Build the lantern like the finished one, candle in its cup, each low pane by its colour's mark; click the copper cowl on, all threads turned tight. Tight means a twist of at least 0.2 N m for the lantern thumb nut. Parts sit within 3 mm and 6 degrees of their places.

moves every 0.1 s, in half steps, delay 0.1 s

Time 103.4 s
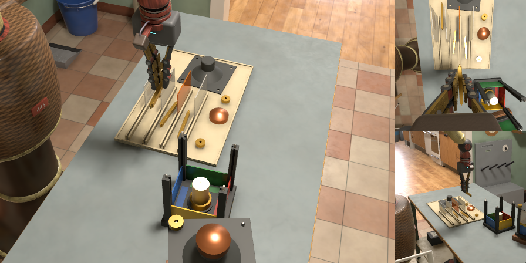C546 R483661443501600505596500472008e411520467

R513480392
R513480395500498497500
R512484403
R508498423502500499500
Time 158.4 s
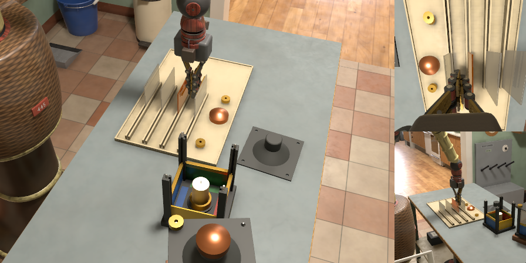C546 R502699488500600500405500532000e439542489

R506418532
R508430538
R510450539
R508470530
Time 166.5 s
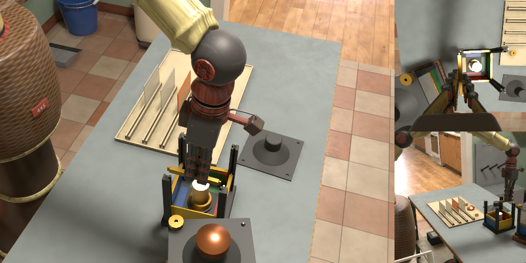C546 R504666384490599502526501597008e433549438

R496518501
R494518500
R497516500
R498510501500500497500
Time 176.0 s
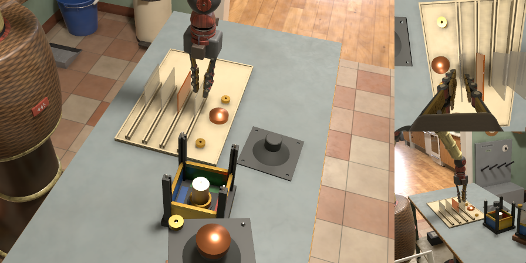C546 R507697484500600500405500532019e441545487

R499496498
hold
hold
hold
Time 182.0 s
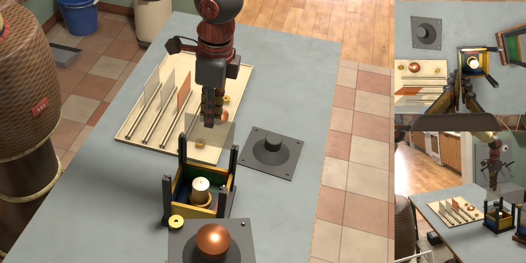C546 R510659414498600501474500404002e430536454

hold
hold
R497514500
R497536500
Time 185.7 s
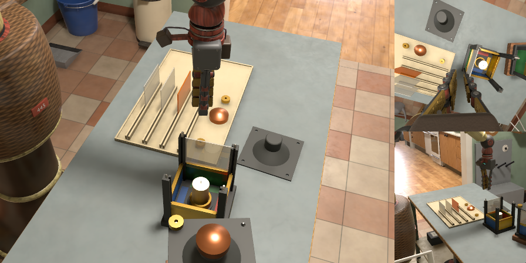C546 R506658426499600499508500400017e425529462

R462500601500462500500
R462500601502462499500
R461500602503464500500
R461500602503464500500
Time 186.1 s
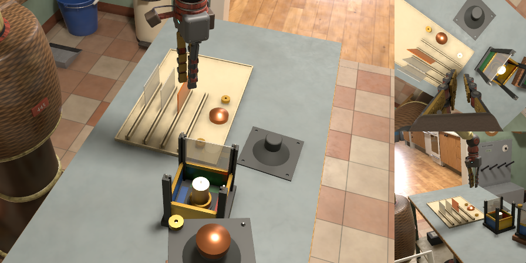C546 R497658451499600499539499408017e417522475

R464502599501462502500
R465504598501462502500
R467512591503464500500
R468522583503464500500
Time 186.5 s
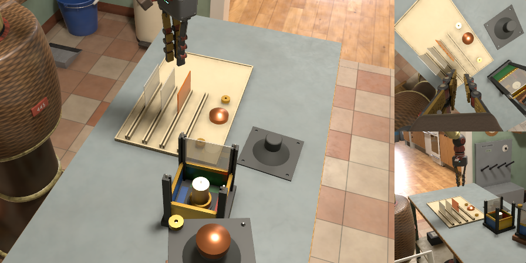C546 R490659473499600499563500422017e413519484

R473534570502462499500
R477544559502462499500
R482556547503464500500e536522517
R484566537503464500500e547530515
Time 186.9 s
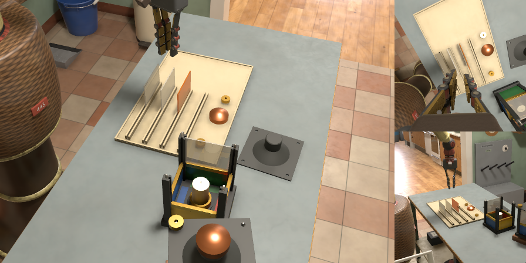C546 R485668488500600499582500443017e415521490

R491570523502466499500e549536511
R492566515502472499500e545540509
R494550505502480499500e537534503
R496532501502486499500e526524499
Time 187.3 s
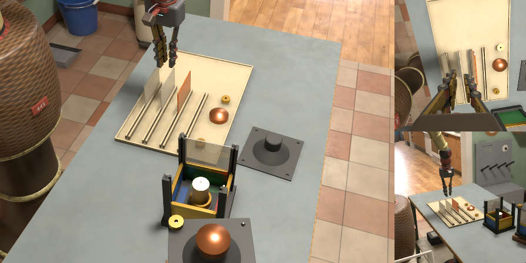C546 R483682492499600499592500462017e422526491

R496514498e516514500
Re511508501
hold
hold
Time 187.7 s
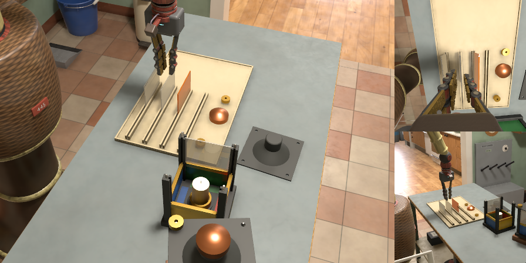C546 R483686492500600500595500468017e425529491

R497512497500498500500
R497526497
R496536495
R497534497
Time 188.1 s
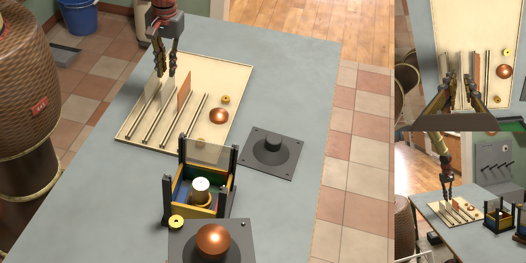C546 R483691492499600500595501469017e429532491

R497528497
R497522500
R497512500
hold
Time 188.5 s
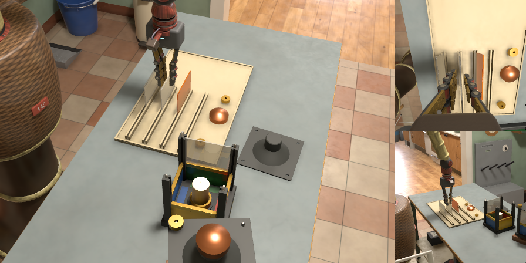C546 R483697492499600500595501468017e432536491

hold
R496496498500500500483
hold
hold
hold
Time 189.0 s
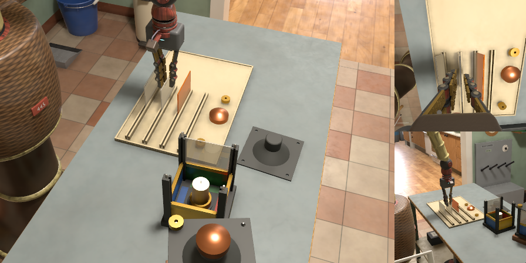C546 R483697492499600500595500468017e432536491

hold
hold
R497496500
hold
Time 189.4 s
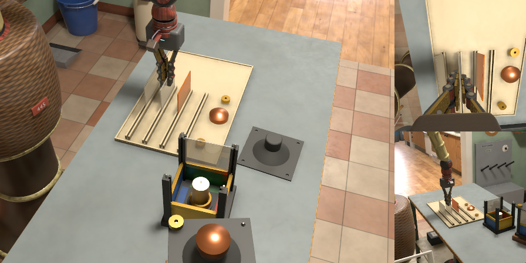C546 R483697492499600500595501468002e432536491

hold
hold
hold
hold
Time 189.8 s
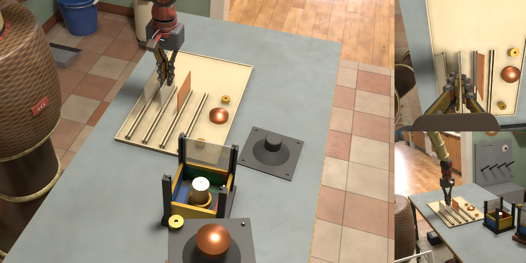C546 R483697492499600500595501468002e432536491

R497482500
R497468500
R497464500
R497464497
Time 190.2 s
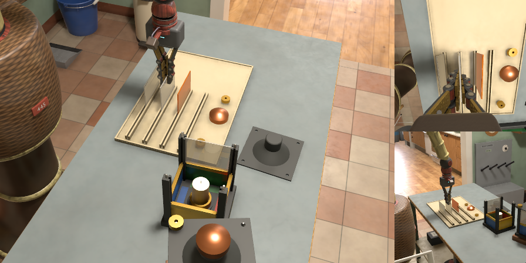C546 R483693492500600500595500468002e429533491

R498452491
R499434483
R500422463
R500418442500498500500
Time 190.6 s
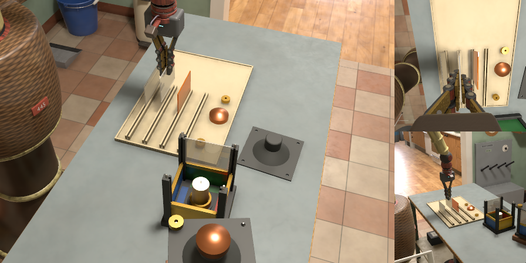C546 R483684490500600500595500468002e424528490

R502430419
R500446405500498500500
R502454398502498499500
R501456397
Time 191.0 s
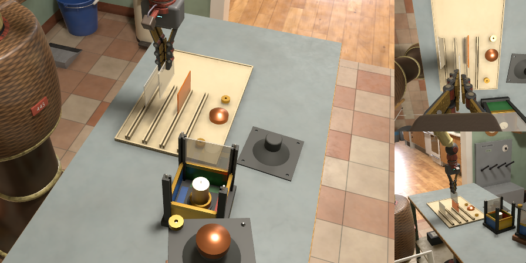C546 R484669472500600501595500470002e414520480

R502456398500498500500
R502456398500498500500
R501458397500498500500
R501458397502498499500
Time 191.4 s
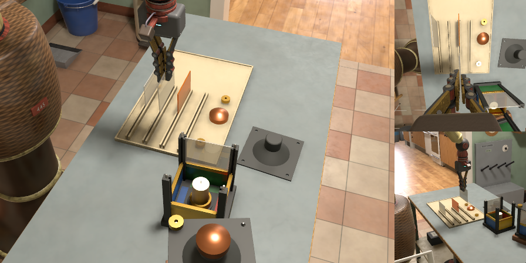C546 R485660450501600503596500471002e411518471

R501458397
R501458397500498500500
R502456398500498500500
R502458401502498499500
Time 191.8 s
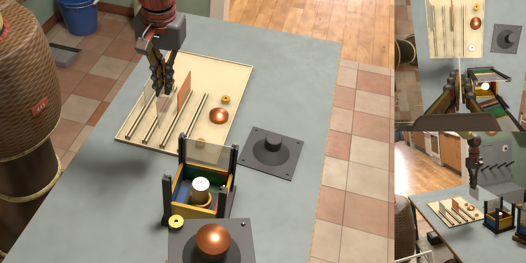C546 R486651427501600505596500472002e410519462

R500460405
R500468413
R500484432502500499500
R500504450
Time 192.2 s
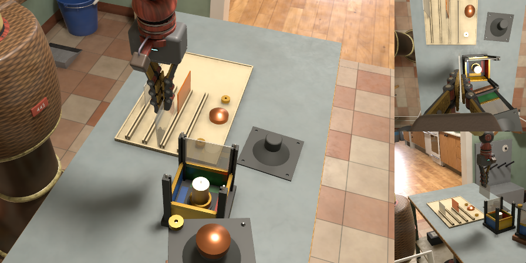C546 R487645410502600506596500473002e410520456

R499520472502500499500
R498524488
R497516500
hold
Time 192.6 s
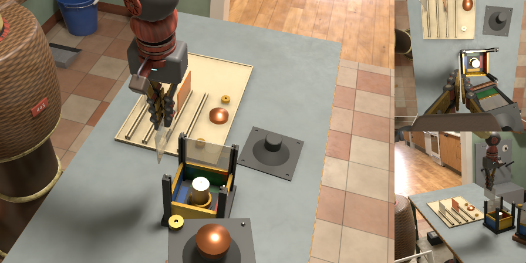C546 R487649402502600508596500473002e413524450

hold
hold
hold
hold
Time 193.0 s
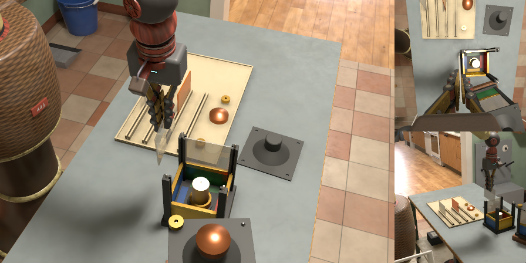C546 R487649403502600508596500473002e413524451

hold
R498498501
hold
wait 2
R512500498500498500500
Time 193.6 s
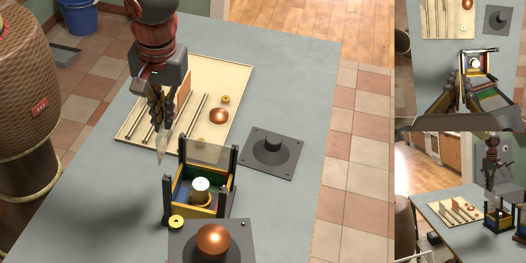C546 R487649403502600508596500473002e413524450

R523504496
R520508496
R509510498
R498512501
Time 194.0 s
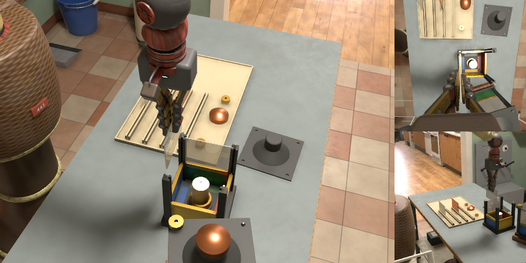C546 R491652402502600508597500474002e416527449

R494516502
R496518501
R498518501
R498512501498500501500
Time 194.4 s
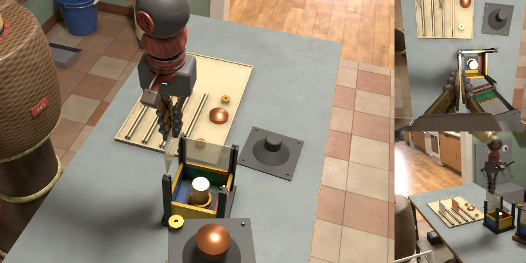C546 R491656402502600508597500474002e418529448

R498506501496500501500
R498508507488500502500
R498510513487500503500
R501506510491500502500
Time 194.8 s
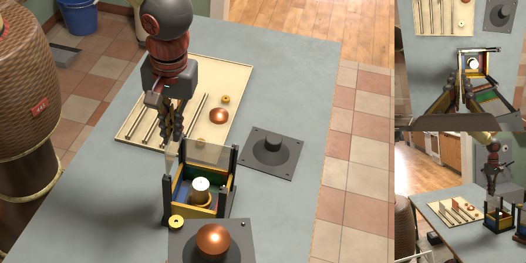C546 R491659403500600502597500474002e418529450

hold
R498498501500500500500
hold
R497500500
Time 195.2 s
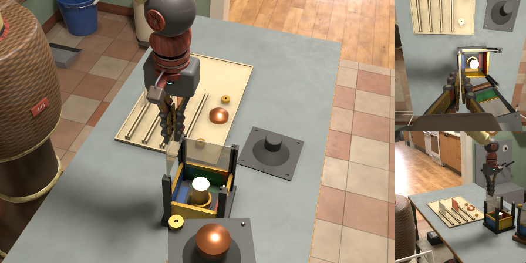C546 R491659403500600500597500474002e419529451

R496514501
R497534500
R498554501
R498564501
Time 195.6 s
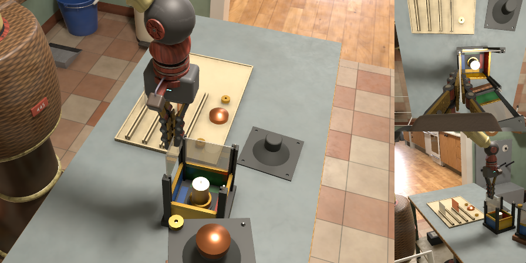C546 R491666403500600500597500474002e422532449

R498556501
R498540501
R496526501
R496518501500500500511
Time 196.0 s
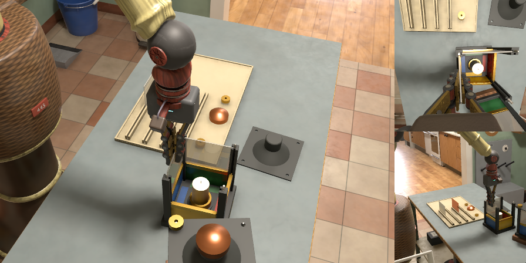C546 R491677403500600500597500474002e425537447

R498508501
hold
hold
hold
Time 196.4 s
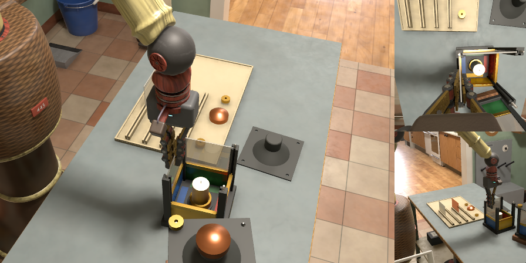C546 R491678404499600500597501474012e426538447

R497496500
hold
hold
hold
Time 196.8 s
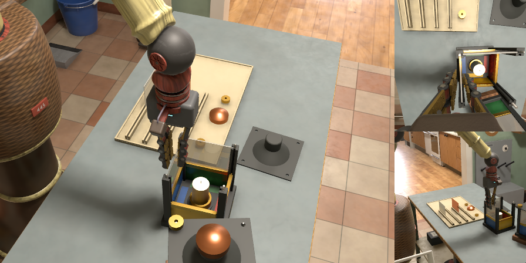C546 R491678404499600500597501474017e426538447

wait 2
R497494500
hold
R497496500
hold
R497494500
